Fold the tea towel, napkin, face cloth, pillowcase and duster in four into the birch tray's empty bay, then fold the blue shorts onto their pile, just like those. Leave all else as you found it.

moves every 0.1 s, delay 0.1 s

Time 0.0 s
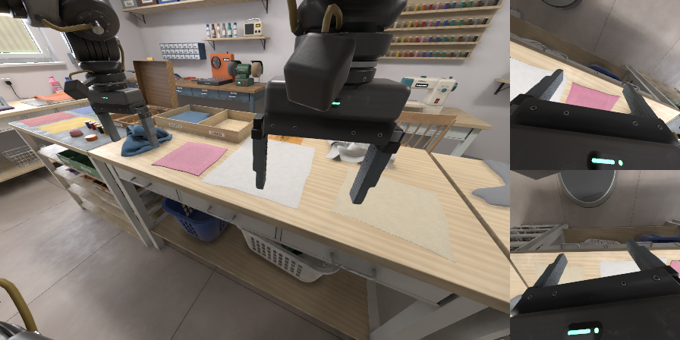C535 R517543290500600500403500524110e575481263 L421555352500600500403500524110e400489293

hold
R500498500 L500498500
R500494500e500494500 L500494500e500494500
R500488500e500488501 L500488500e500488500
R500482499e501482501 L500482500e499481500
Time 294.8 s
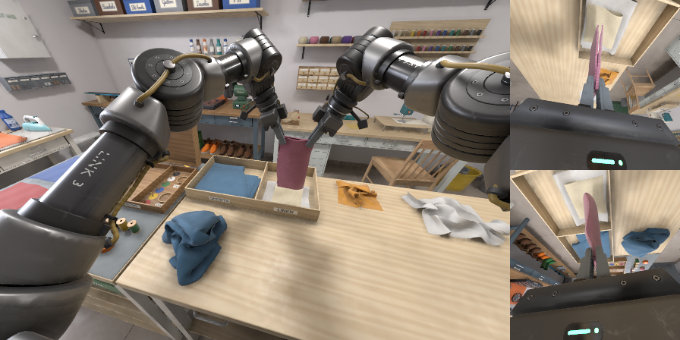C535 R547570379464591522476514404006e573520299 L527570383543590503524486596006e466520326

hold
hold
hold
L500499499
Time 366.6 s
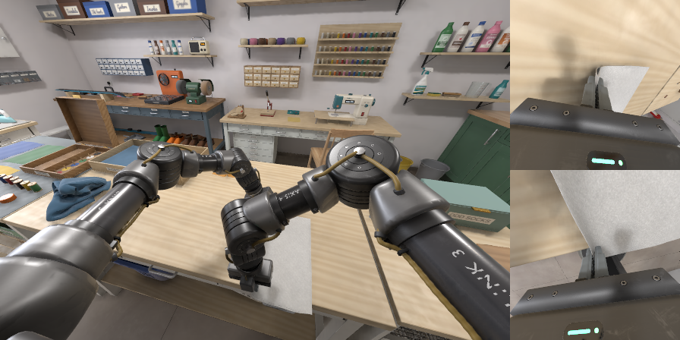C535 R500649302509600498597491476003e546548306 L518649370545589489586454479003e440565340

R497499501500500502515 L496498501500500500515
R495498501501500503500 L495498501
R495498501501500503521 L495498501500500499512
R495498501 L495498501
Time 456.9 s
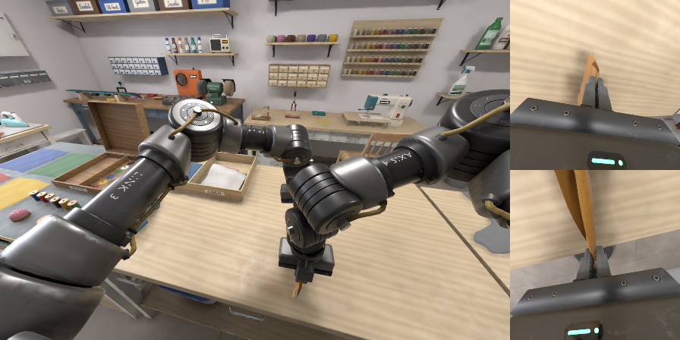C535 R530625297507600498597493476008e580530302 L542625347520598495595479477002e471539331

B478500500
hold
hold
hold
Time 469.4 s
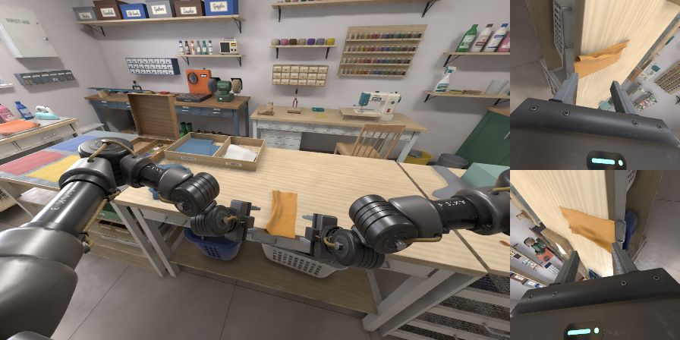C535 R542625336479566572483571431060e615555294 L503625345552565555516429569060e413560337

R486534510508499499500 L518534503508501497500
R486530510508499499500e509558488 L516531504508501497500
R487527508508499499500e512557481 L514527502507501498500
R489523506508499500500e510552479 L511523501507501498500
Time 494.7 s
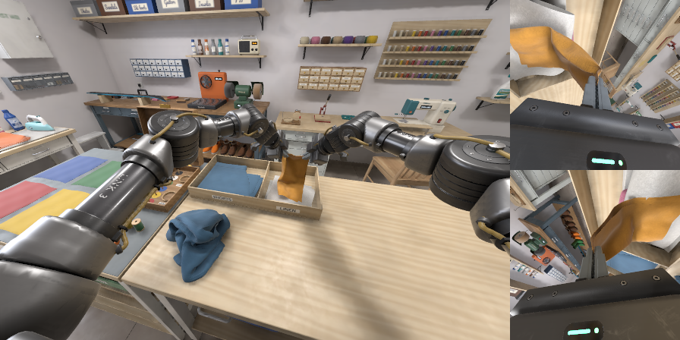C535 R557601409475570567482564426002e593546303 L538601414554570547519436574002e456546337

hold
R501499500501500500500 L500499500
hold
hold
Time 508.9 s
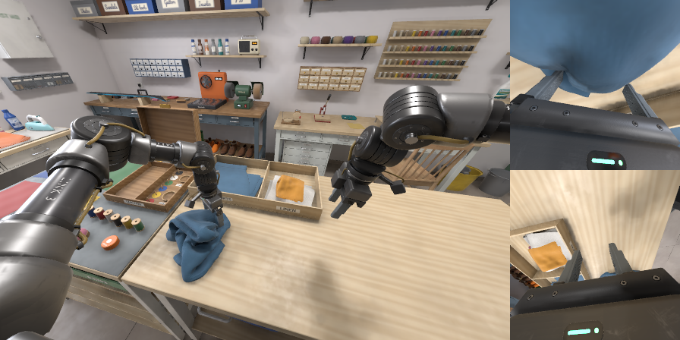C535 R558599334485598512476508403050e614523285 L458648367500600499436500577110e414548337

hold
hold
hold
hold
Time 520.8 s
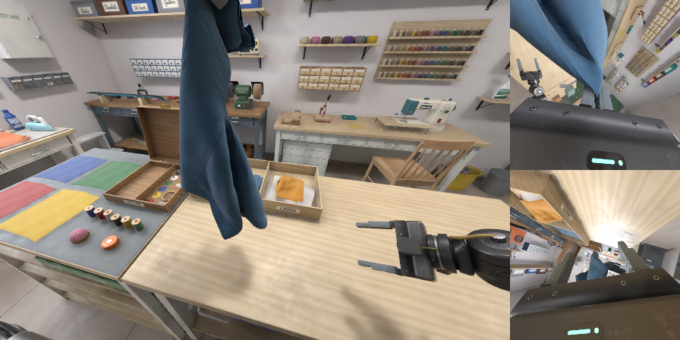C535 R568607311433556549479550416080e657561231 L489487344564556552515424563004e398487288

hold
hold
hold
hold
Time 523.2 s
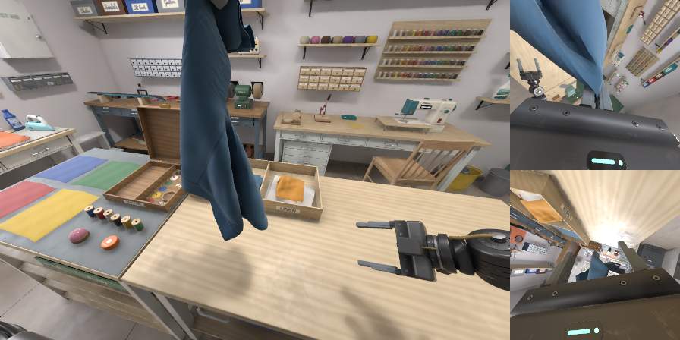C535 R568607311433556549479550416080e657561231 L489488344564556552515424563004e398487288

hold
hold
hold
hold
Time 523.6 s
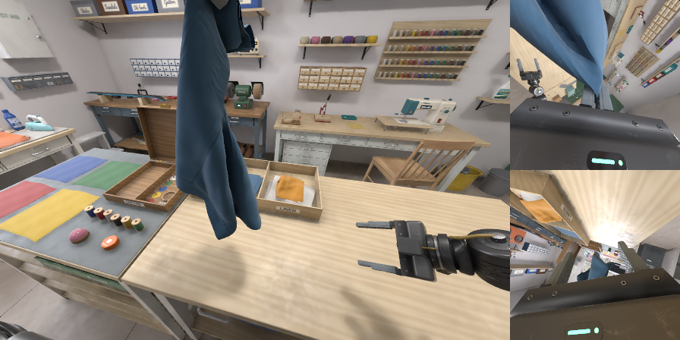C535 R568607311433556549479550416080e657561231 L489488344564556552515424563004e398487288

hold
hold
hold
hold
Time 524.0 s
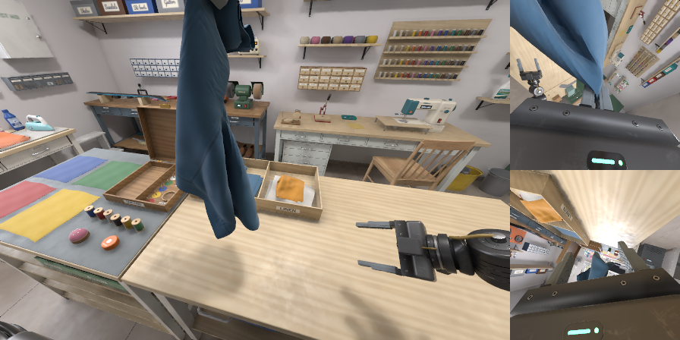C535 R568607311433556549479550416080e657561231 L489488344564556552515424563004e398487288

hold
hold
hold
hold
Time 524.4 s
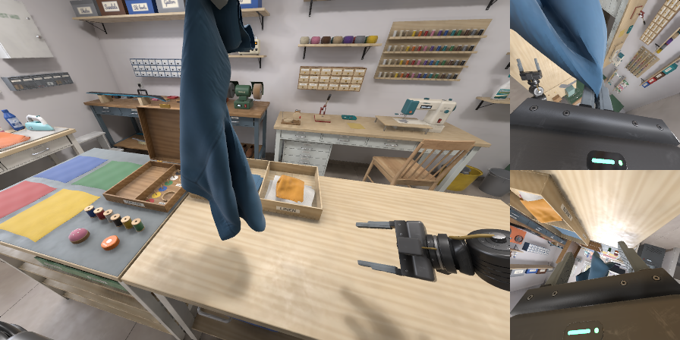C535 R568607311433556549479550416080e657561231 L489488344564556552515424563004e398487288

hold
hold
hold
hold
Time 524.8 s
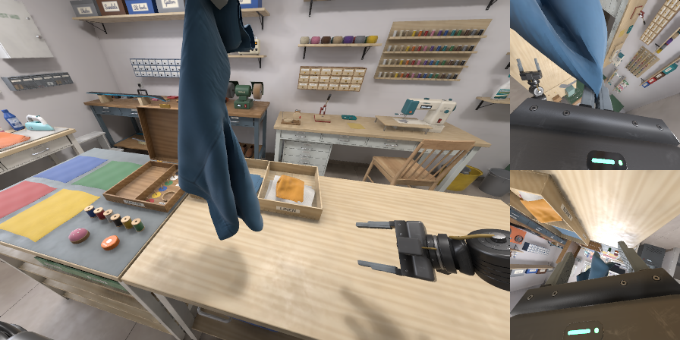C535 R568607311433556549479550416080e657561231 L489488344564556552515424563004e398487288

hold
hold
hold
hold
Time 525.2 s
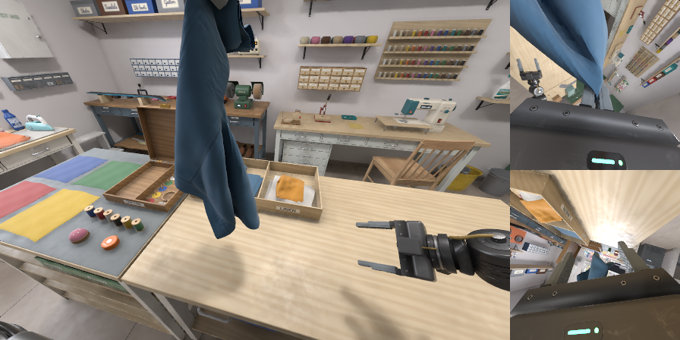C535 R568607311433556549479550416080e657561231 L489488344564556552515424563004e398487288

hold
hold
hold
hold
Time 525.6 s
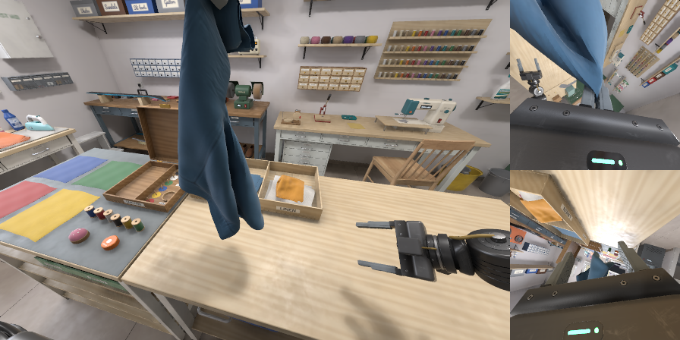C535 R568607311433556549479550416080e657561231 L489488344564556552515424563004e398487288

hold
hold
hold
hold
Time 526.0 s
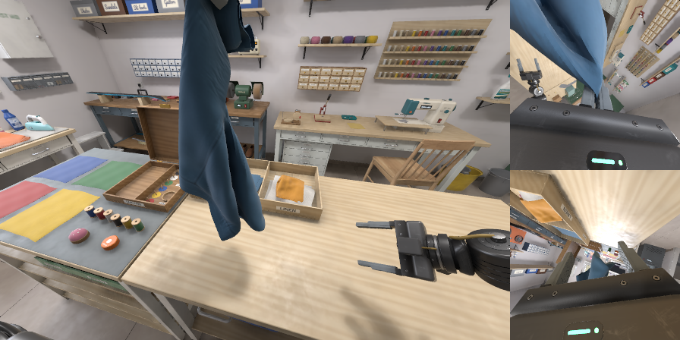C535 R568607311433556549479550416080e657561231 L489488344564556552515424563004e398487288

hold
hold
hold
hold
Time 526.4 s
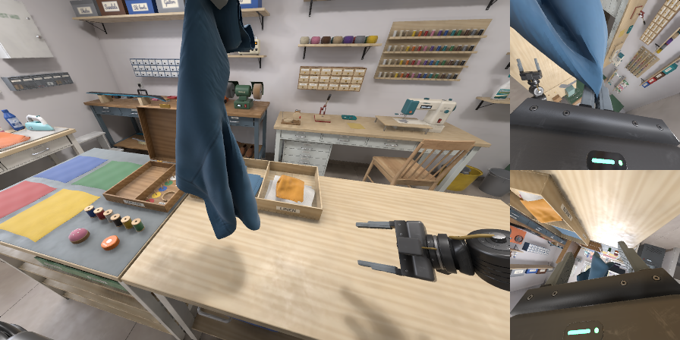C535 R568607311433556549479550416080e657561231 L489488344564556552515424563004e398487288

hold
hold
hold
hold
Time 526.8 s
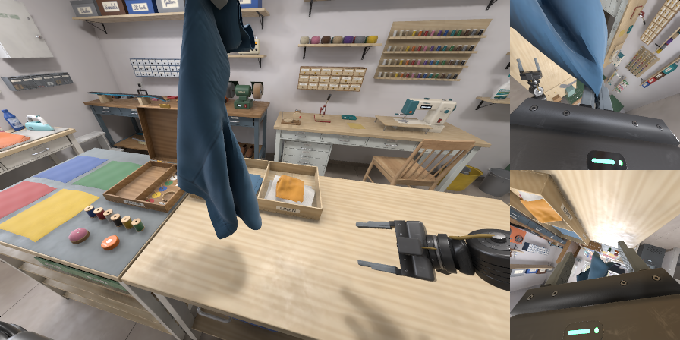C535 R568607311433556549479550416080e657561231 L489488344564556552515424563004e398487288

hold
hold
hold
hold
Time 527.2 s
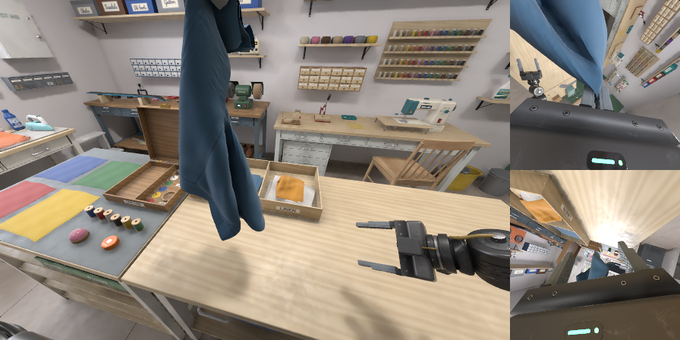C535 R568607311433556549479550416080e657561231 L489488344564556552515424563004e398487288

hold
hold
hold
hold
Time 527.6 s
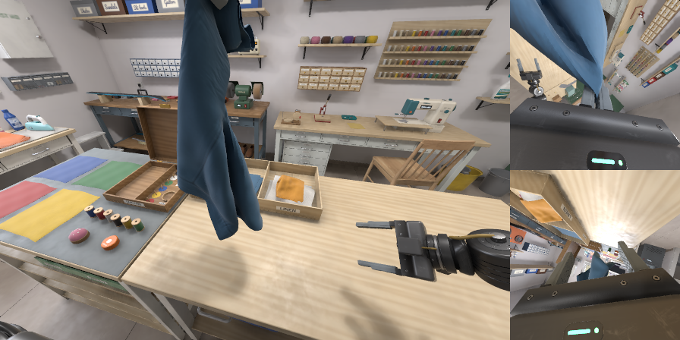C535 R568607311433556549479550416080e657561231 L489488344564556552515424563004e398487288

hold
hold
hold
hold
R500497500 L500496499
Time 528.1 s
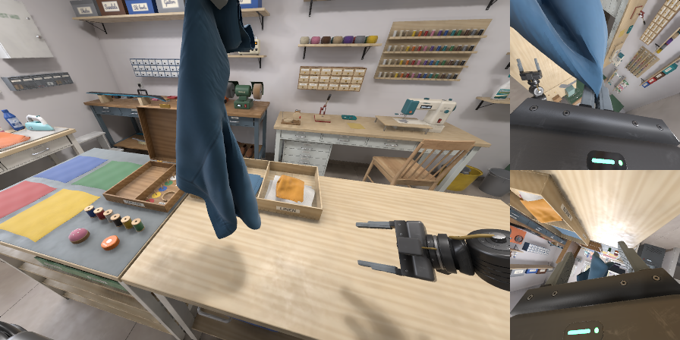C535 R568607311433556549479550416080e657561231 L489488344564556552515424563004e398487288

R500491500e500490499 L500491499e499491498
R500484499e500482499 L500483499e498483499
R500476499e500476499 L499476499501500500500e499476500
R499472499e500475499 L499471499e502475499
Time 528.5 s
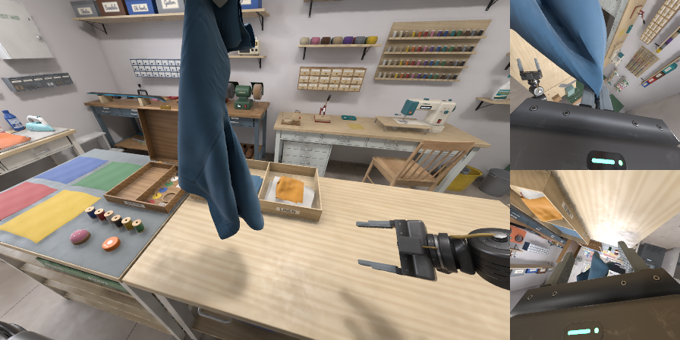C535 R568607311433556549479550416080e657560231 L489487343565556552515424563004e398486287

R500472500e500475499 L499472500e503475498
R500475500e500476500 L500474500e502476498
R500478500e500478499 L500478500e500478500
R500478500e500478500 L500478500e500478500
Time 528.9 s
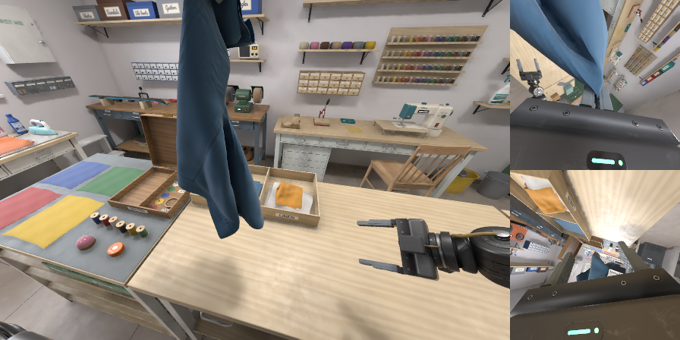C535 R568605311434556549479550416080e657560231 L489486344565556552515424563004e399486287

R500480500e500479500 L500479500e500478500
R500478500e500478499 L500477499e500477500
R499476500e500477499 L500476499e500476500
R500477499e500477499 L500477499e500477500
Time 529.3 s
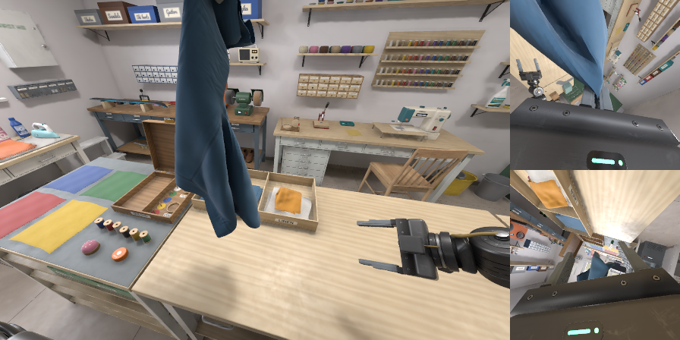C535 R568606311433556549479550416080e657560231 L489486344565556552515424563004e399486287

R500482499e500479500 L500482500e498480501
R500489500e500485500 L499489500e496485502
Re500494501 L499496500
hold
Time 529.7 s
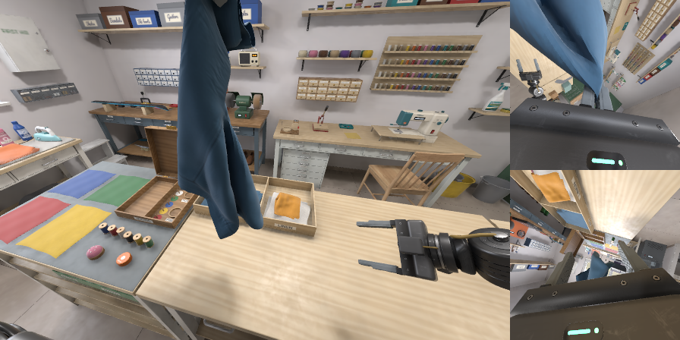C535 R568607311433556549479550416080e657560231 L489488344564556552515423563004e398487288

hold
hold
hold
hold
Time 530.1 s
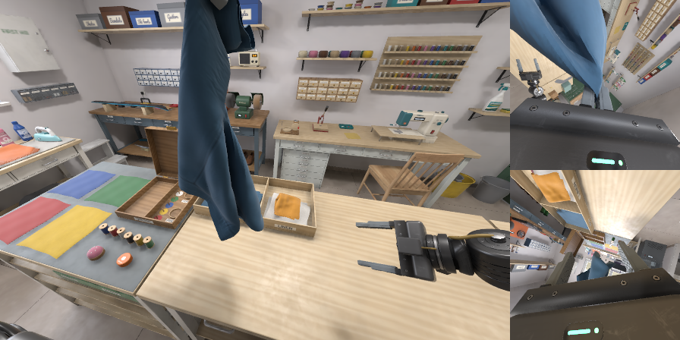C535 R568607311433556549479550416080e657560231 L489488344565556552515424563004e398487287

R499502501498505505500 L502502503500497500500
R499505503496510509500 L504504507500493500500
R500508504495512512500 L506506509500490501500
R501507504496512512500 L507506509501490501500
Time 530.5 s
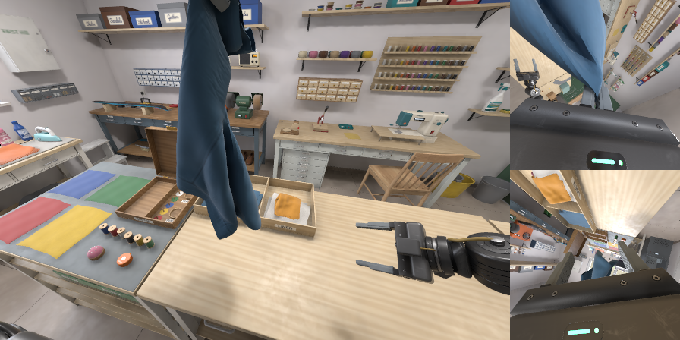C535 R568608311434553553469545416080e658563230 L490489345561556556511424564004e401486288

R500507504496513512500 L507506509501490500500
R499506503495513512500 L506506509501489500500
R498506504495512512500 L504506509500489500500
R498506504495512512500 L504506509500490500500
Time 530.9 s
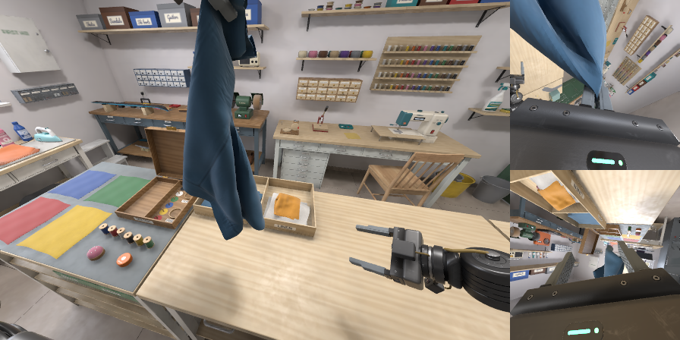C535 R568611313435546560450534420080e658567229 L492491349554556563504423564004e404484288

R499507504495512512500 L506506509500490500500
R499507504495512512500 L507506509500490500500
R499507504495512512500 L507506509500490500500
R499507504495512512500 L505506509500490500500
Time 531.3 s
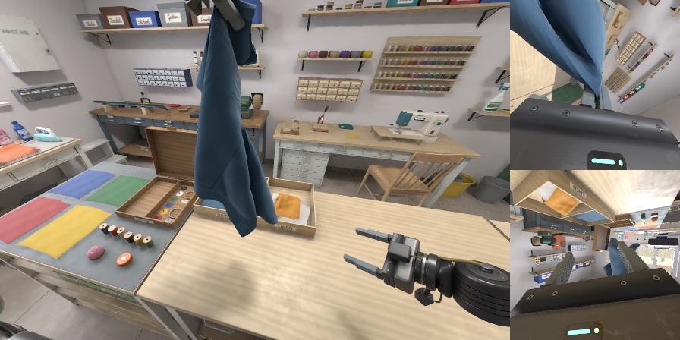C535 R567614315439539569431517429080e657572228 L495494353543556571494423564004e412481288

R499507504495512512500 L505506509500490500500
R498507504497512512497e497513505 L505507510501489500500
R494507503502510510500 L506507511500488500500
R491507503507509508496 L507507512500487501500e529493497
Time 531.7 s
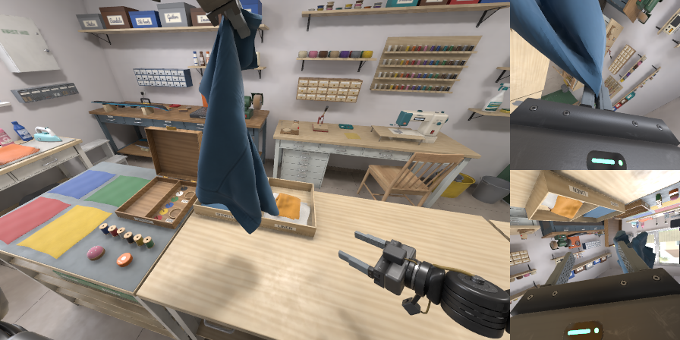C535 R567617316444535575420503440080e657576229 L497497357534556576486423563004e418480289

R489508503510508507500 L508507513500486501500e533492493
R488507503512508506500 L508506513501486500500e534492490
R488507502512508506500 L508506512500486500500e535494492
R488507502512508506496 L506506512500487500500e536496493
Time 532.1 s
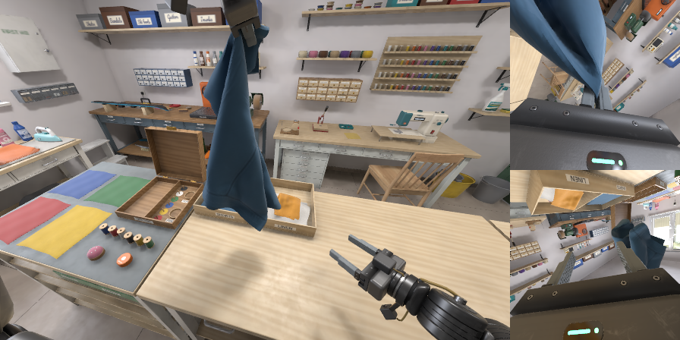C535 R562620318451518585413501450076e651594234 L500500363518556581474423558004e434476286

R488507503511508506500 L506507513500486500500e538497492
R488506503511508506500 L506507514500486500500e540498492
R488507503512508507500 L507506513500486500500e541502496
R489507502511507506500 L507506512500487500500e538506500
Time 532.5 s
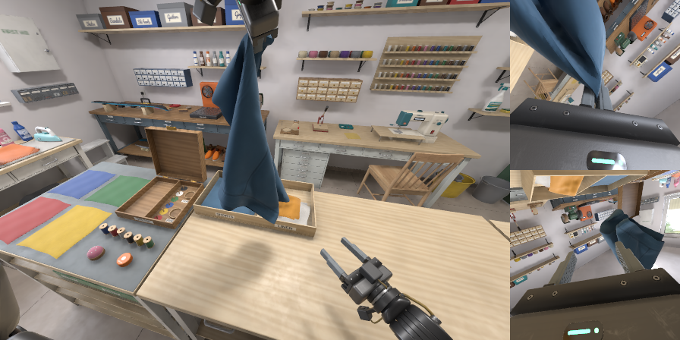C535 R558623319459503591409501458072e644608236 L503503367504556583464424554004e446476284

R493504501507505504500 L504504507501492500500
R497501501503502502497 L501501503
L498499500500499500500
hold
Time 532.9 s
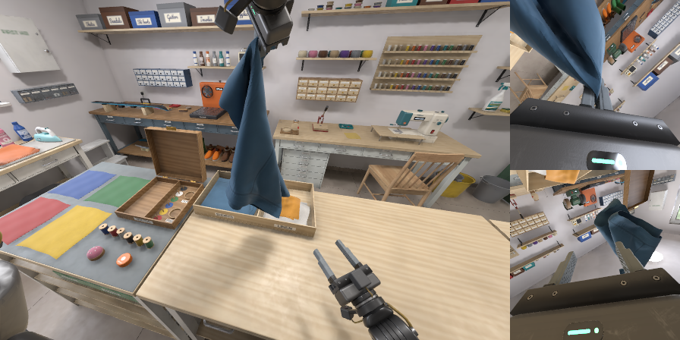C535 R555625320465491593406500465069e636620236 L505505371495555583458423549004e456477284

R499499499
hold
hold
hold
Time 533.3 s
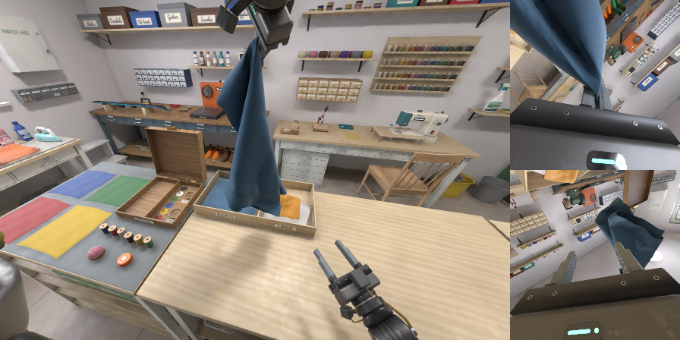C535 R555625320465491593406500465069e636620236 L505505371494556583458423549004e457477284

hold
hold
hold
R501500500
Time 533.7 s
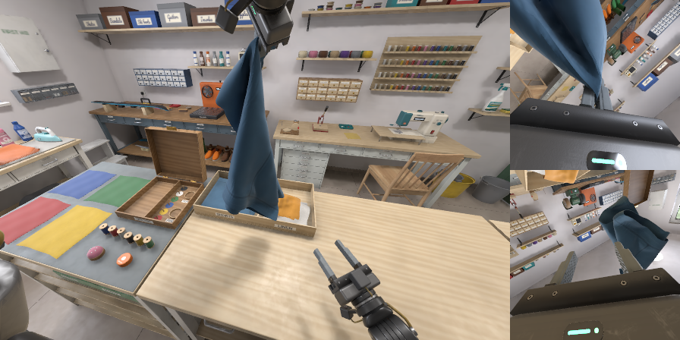C535 R555625320465491593406500465069e636620236 L505505371494556583458423549004e457477284

hold
hold
hold
hold
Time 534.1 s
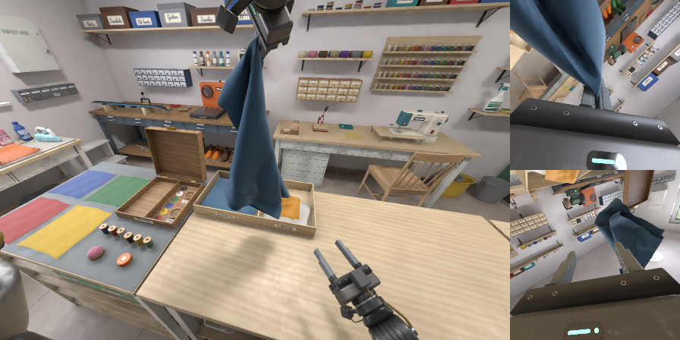C535 R555625320465491593406500465069e636619236 L505505371494556583458423549004e456477284

B501500498
B501500494
B500500487
B499500481
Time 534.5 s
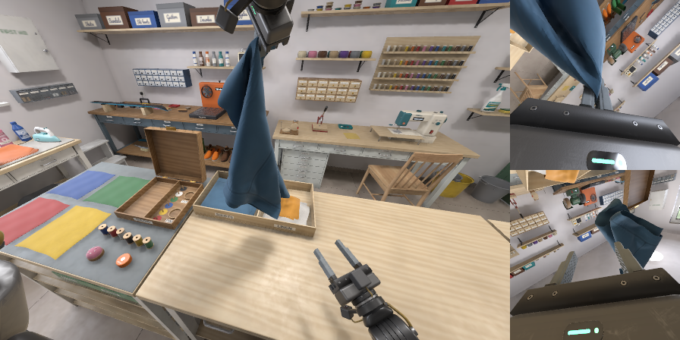C535 R555625320465491593406500465069e636619236 L505505371494556583458423549004e457477284

B500500474
L501499497 B500500468
B500500461
R501500500 B500500456
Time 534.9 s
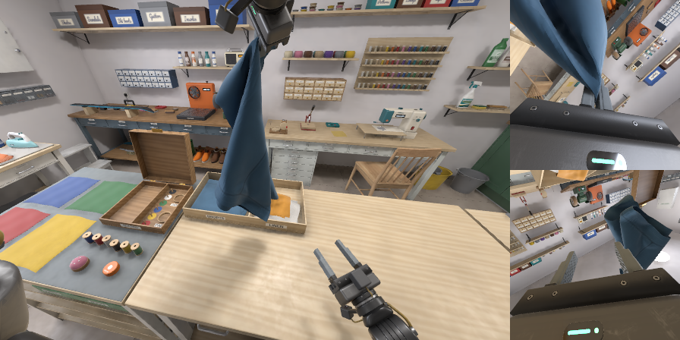C535 R555625320465491593406500465069e636619237 L505505371494556583458423549004e457477284

L501499499 B500500451
B500500446
B500500441
L501499499500501500500 B500500435
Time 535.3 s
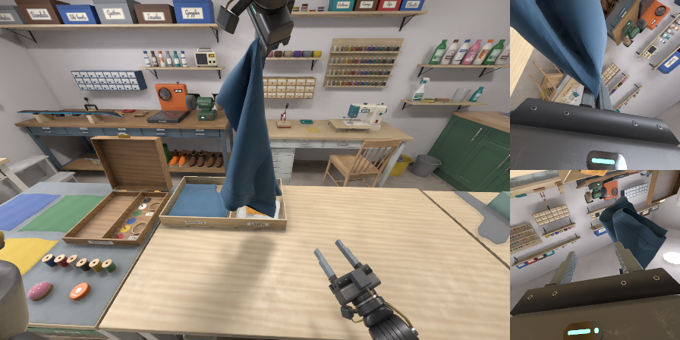C535 R555625320465491593406500465069e636619236 L505505371494556583458423549004e457477284

R501500499 B500500431
L501499499 B500500428
B500500424
B500500421
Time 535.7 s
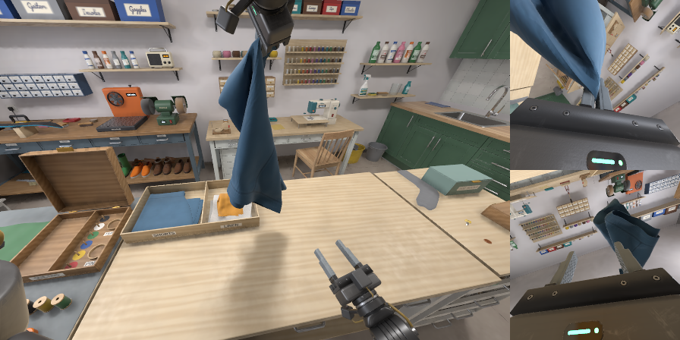C535 R555625319465491593406500465069e637619236 L505505371495556583458423549004e456477284

B500500418
R500499499500501500500 B500500416
B500500414
B500500413
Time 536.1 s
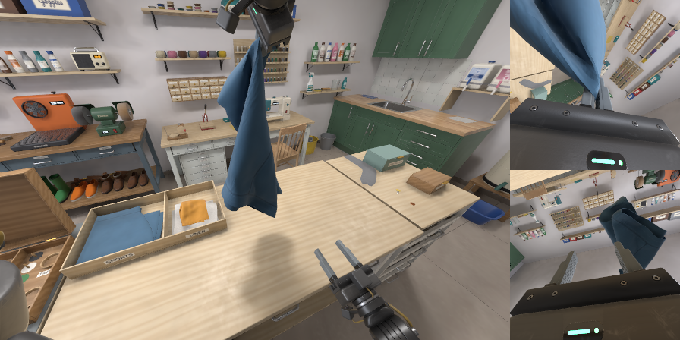C535 R555625319465491593406500465069e636619236 L505505371495556583458423549004e456477284

R500500499 B500500412
B500500411
B500500411
B500500412
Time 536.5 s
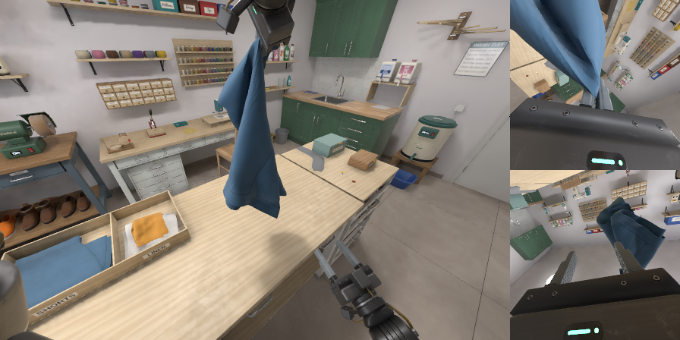C535 R555625319466491593406500465069e636620236 L505505371495556583458423549004e457477284

B500500413
B500500415
B500500417
B500500420
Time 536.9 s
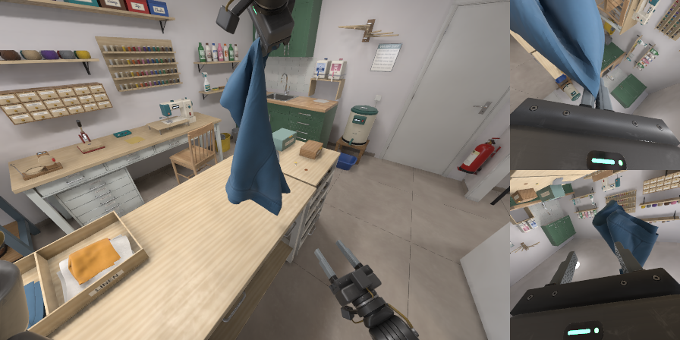C535 R555625319466491593406500465069e636620236 L505505371495556583458423549004e456477284

B500500422
B500500425
B500500429
B500500434
